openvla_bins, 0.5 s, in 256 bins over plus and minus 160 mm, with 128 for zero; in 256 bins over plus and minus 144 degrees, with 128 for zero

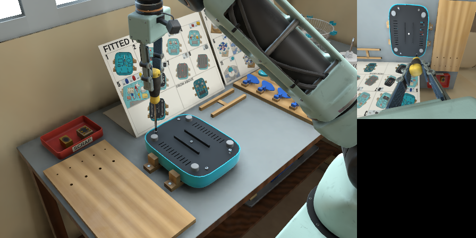R -67 -105 906, 0 80 60, -50 52 -69, 31. Base. Camera 1469, -1 -81 -59

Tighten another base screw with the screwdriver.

126 124 125 127 99 106 41 128 128 128
